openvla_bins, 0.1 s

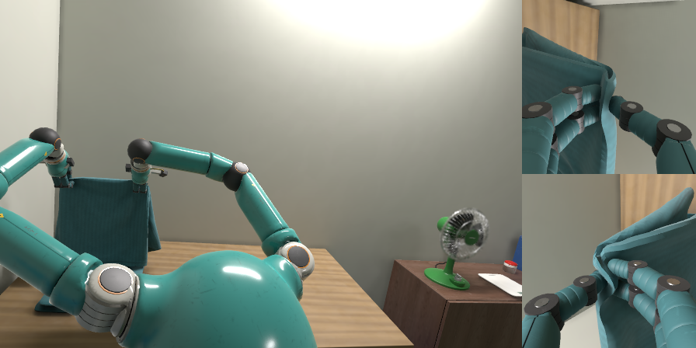R -421 38 1171, -29 45 84, 2 89 -47, 0, tips 0 -9 145, 12 7 146, -12 8 146. L -645 15 1112, -23 45 86, -6 -89 45, 3, tips 0 7 145, 12 -14 146, -12 -13 146. Base. Camera 669, 14 -97 -18

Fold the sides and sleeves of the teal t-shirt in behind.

129 122 127 129 128 126 0 128 128 128 128 128 128 128 128 128 129 122 127 128 128 128 0 128 128 128 128 128 128 128 128 128 128 128 128
